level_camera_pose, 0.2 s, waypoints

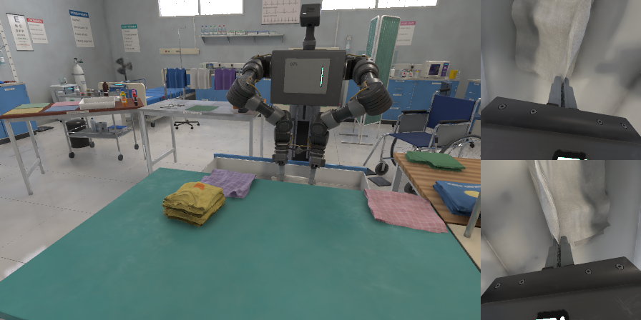R 198 559 1163, 1 95 -30, -27 -29 -92, 3. L 330 560 1125, -16 95 -25, 25 28 93, 3. Base. Camera 1277, 0 37 93, 100 0 0
R550640541501595470473471408003 L582640531484595475525528593003 B500500500

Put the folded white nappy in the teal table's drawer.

R551644545501596471473473408000 L584644535485596476525527593000
